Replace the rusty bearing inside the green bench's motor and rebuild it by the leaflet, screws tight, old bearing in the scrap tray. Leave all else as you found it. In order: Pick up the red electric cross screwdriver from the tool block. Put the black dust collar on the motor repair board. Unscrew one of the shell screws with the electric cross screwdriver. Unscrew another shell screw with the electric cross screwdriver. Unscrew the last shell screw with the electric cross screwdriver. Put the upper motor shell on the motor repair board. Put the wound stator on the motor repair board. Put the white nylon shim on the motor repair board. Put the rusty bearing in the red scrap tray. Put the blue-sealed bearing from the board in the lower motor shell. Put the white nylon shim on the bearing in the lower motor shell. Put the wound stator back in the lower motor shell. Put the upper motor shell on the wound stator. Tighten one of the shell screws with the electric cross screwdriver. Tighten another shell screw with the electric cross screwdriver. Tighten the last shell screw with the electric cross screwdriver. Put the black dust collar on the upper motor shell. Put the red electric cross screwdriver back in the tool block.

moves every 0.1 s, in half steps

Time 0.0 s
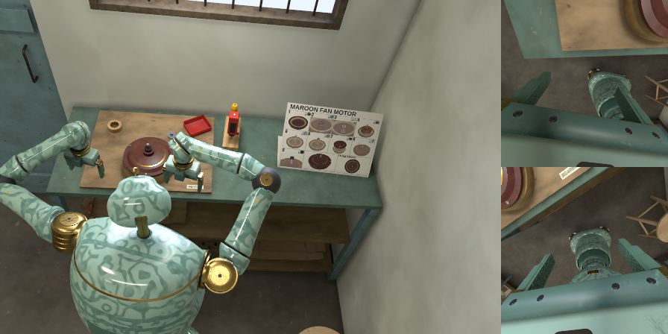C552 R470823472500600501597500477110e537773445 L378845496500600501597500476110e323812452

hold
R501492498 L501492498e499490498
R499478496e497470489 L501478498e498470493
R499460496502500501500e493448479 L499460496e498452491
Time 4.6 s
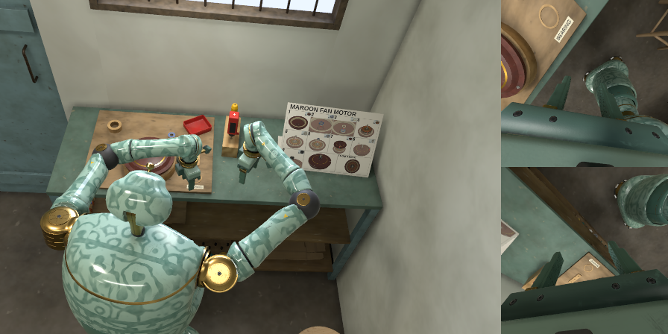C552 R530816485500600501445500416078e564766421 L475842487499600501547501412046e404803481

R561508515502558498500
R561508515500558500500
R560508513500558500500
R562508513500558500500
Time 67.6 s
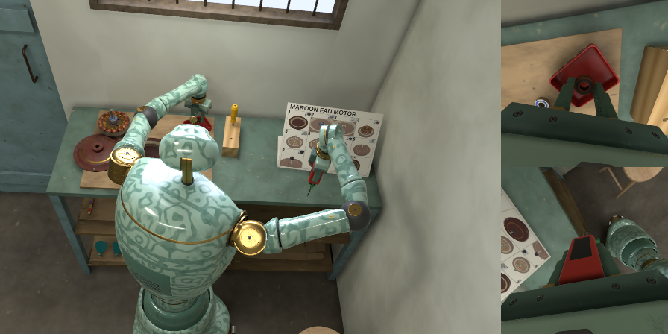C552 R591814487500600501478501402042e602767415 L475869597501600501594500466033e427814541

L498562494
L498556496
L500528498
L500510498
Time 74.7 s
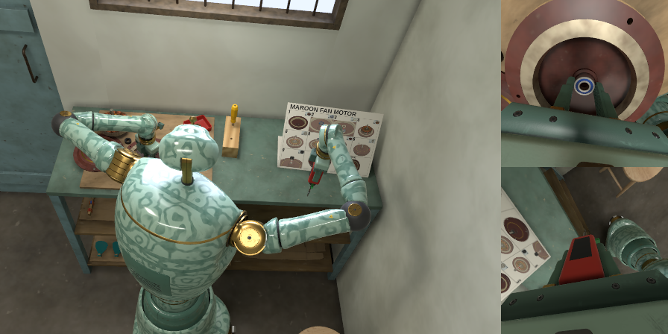C552 R591814487500600501478501402042e602767415 L428874538500600500571500430034e361800514

L500510498
L500510498
L500506500
hold
hold
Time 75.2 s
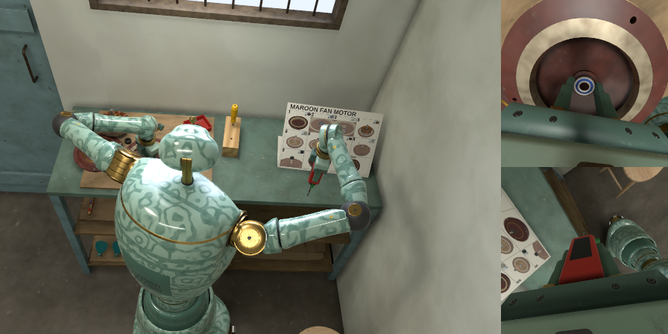C552 R591814487500600501478501402042e602767415 L428876538500600501571500430034e362801514

L500502500500500500513
hold
hold
hold
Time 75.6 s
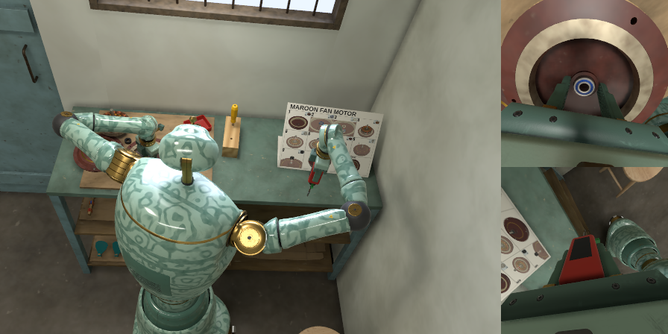C552 R591814487500600501478501402042e602767415 L428876538500600500571500430047e362801514

L498488498
L498470498
L506454512500500500495
L519446533
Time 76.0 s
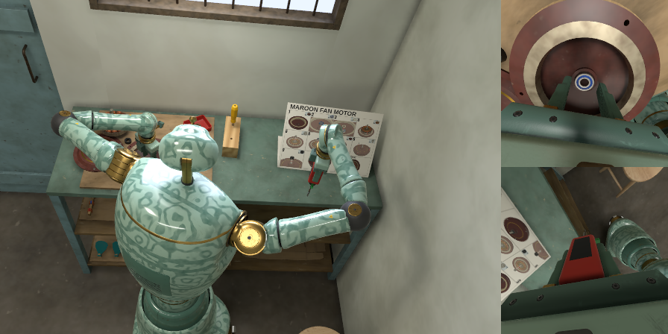C552 R591814487500600501478501402042e602767415 L429870539500600501571500430042e362800514

L532450559
L541458581
L545472593
L547490595
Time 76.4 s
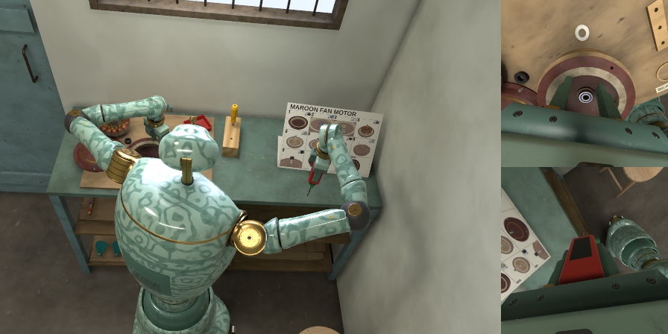C552 R591814487501600501478501402042e602767415 L437861554500600500571500430042e371806523

L543520583
L532556563
L519574539
L509572518
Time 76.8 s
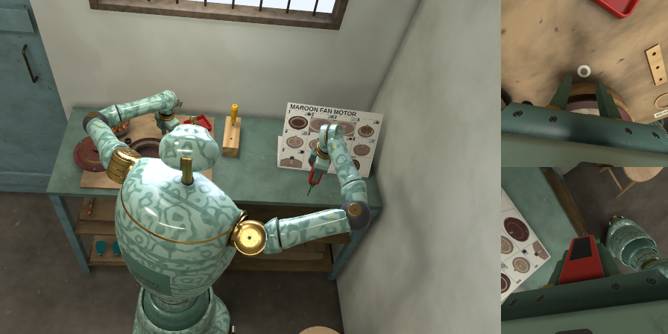C552 R591814487500600501478501402042e602767415 L445871568500600499571499430042e383815529

L500550504
L498524498
hold
hold
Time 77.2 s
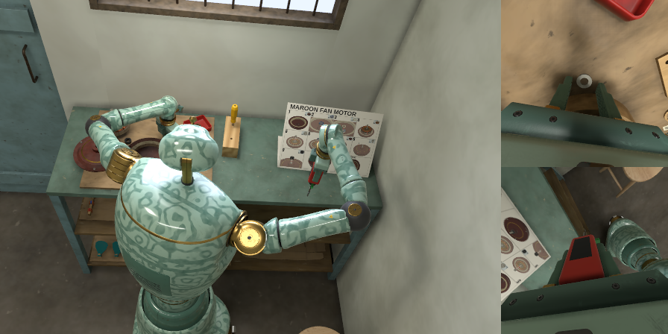C552 R591814487500600501478501402042e602767415 L445877569500600500571500430042e384818529

hold
L500512500
L500522500
L500520498
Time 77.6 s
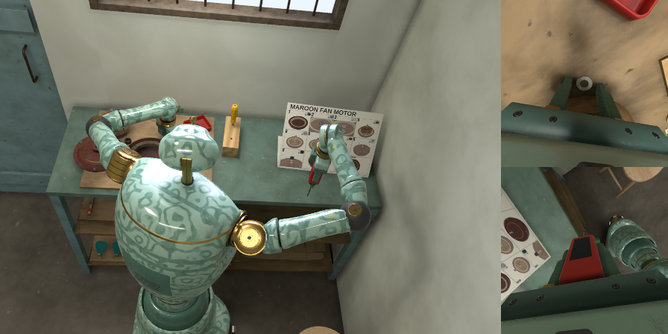C552 R591814487500600501478501402042e602767415 L445880569500600500571500430042e384819528

L500510498
hold
hold
L498500500500500498460
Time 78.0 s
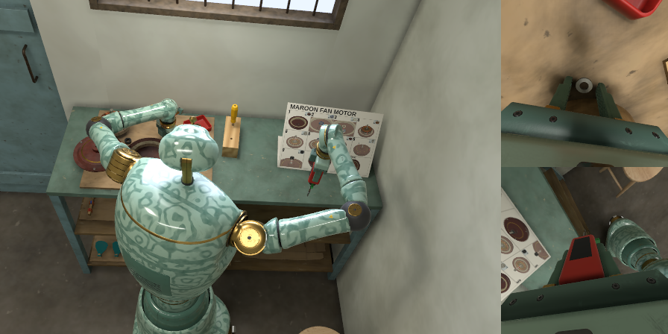C552 R591814487500600501478501402042e602767415 L445881569500600500571500430042e384820528

L498500500500500498460
L498498498500500500460
L500498498502500500490
L500498500502500500490
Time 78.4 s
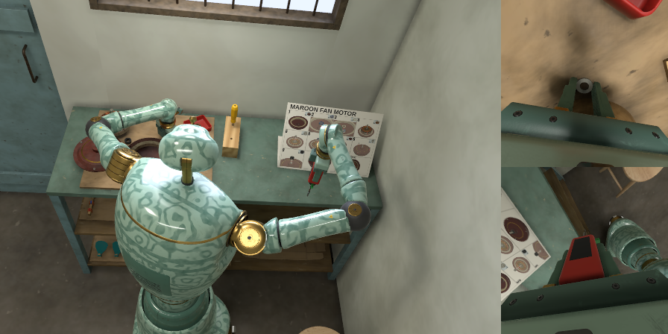C552 R591814487500600501478501402042e602767415 L445881569501600501571500430026e384820528

L500498500500500500490
hold
hold
hold
hold
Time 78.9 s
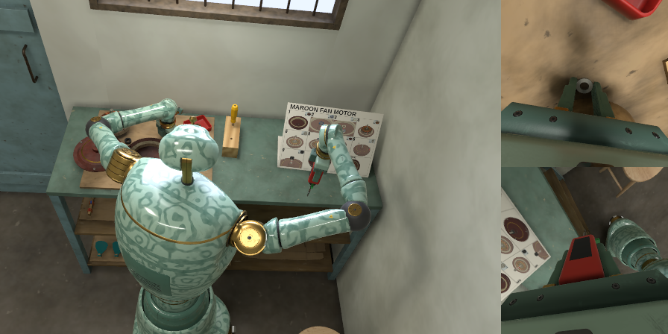C552 R591814487500600501478501402042e602767415 L445881569501600501571500430026e384820528

L498474498
L498444498
L494420492
L489414480
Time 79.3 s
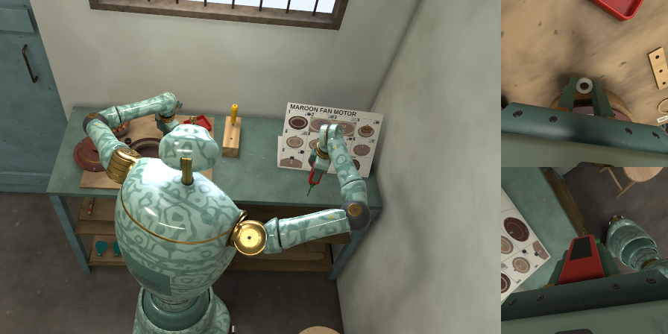C552 R591814487500600501478501402042e602767415 L444869568501600501571500430026e382815529

L481428461
L470452441
L462484425
L457512415
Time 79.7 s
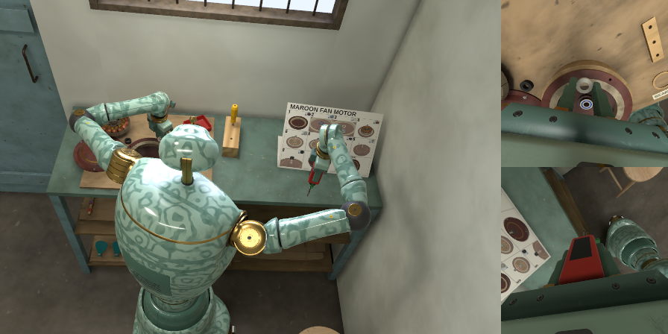C552 R591814487500600501478501402042e602767415 L438861555501600502571501430026e373807524

L455530413
L457536415
L466536431
L474532451
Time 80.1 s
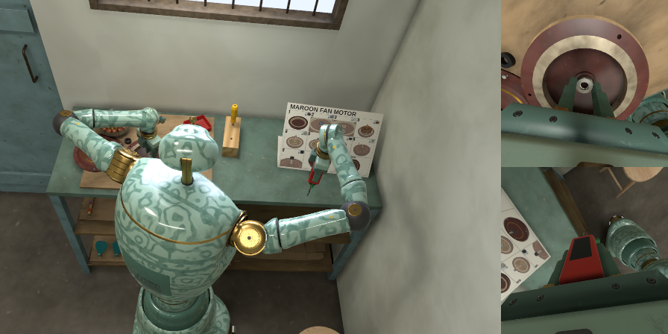C552 R591814487500600501478501403042e602767415 L429869540501600501571500430026e362800515

L485520472
hold
hold
hold
L500510500
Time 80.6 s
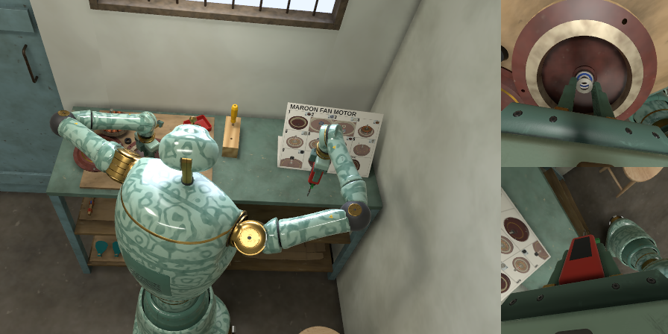C552 R591814487500600501478501402042e602767415 L428870537501600501571500430026e361799513

L500520500
L498520500
L498512500
hold
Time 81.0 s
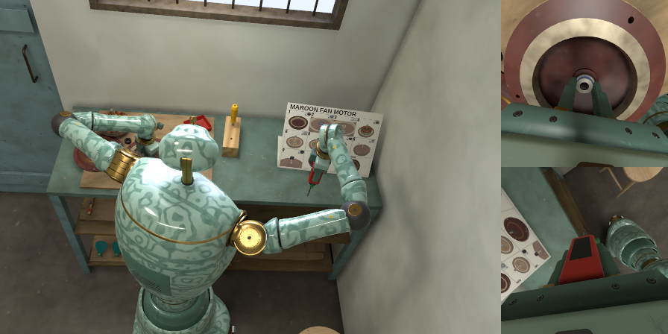C552 R591814487500600501478501402042e602767415 L428874538501600501571500430026e361800513

hold
hold
L500500498500500500510
L500500498500500500504
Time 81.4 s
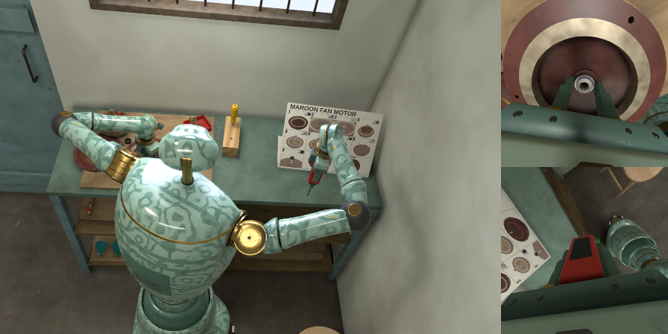C552 R591814487500600501478501402042e602767415 L428874538501600501571500430036e361800513

L500488500500502500503
L500470500
L490456508500500500494
L473448525
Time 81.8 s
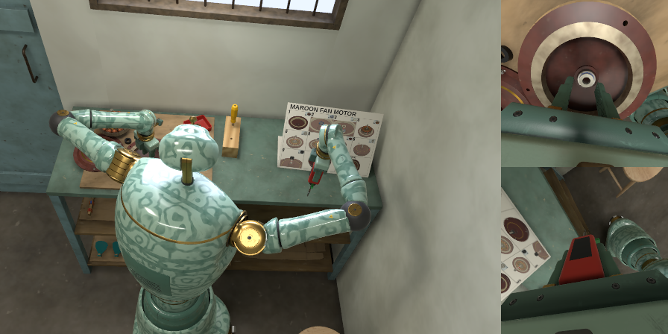C552 R591814487500600501478501402042e602767415 L427867539501600501571500429034e360798512

L453450546
L438460562
L430466570
L426468572
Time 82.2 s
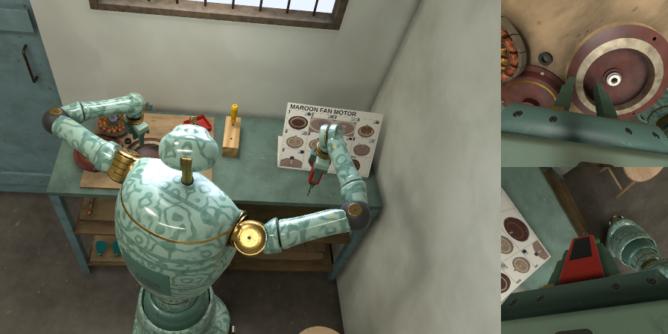C552 R591814487500600501478501402042e602767415 L414859553501600500571499429034e357791508

L426468572
L428468574
L428468574
L428468572
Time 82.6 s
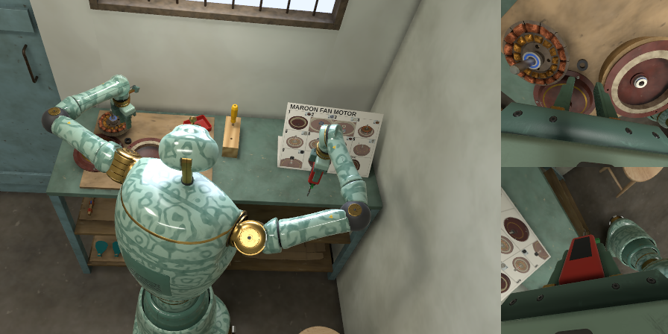C552 R591814487500600501478501402042e602767415 L399852569501600500571499429034e357790508

L426468572
L426470574
L436482566
L452500550
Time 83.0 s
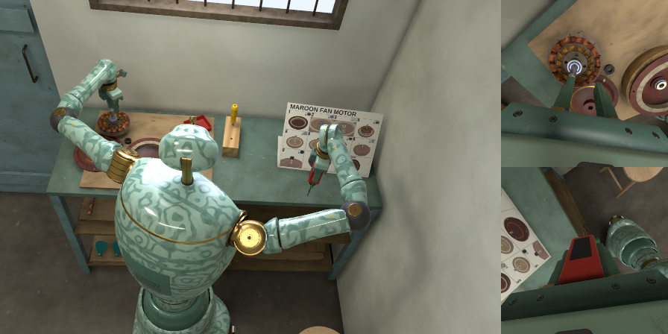C552 R591814487500600501478501402042e602767415 L385847584502600500571498429034e361795514

L471508531
L488506512
L496502502
L500500500
